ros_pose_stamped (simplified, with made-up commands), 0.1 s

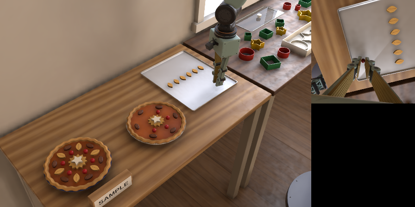R 271 -649 43, 0 0 -100, -38 -92 0, 15. Camera 1292 67 998, -49 -55 -67, -74 67 -1
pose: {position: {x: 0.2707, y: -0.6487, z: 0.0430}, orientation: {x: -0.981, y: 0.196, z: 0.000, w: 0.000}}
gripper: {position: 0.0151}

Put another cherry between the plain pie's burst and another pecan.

pose: {position: {x: 0.2849, y: -0.6508, z: 0.0760}, orientation: {x: -0.974, y: 0.226, z: 0.000, w: 0.000}}
gripper: {position: 0.0134}
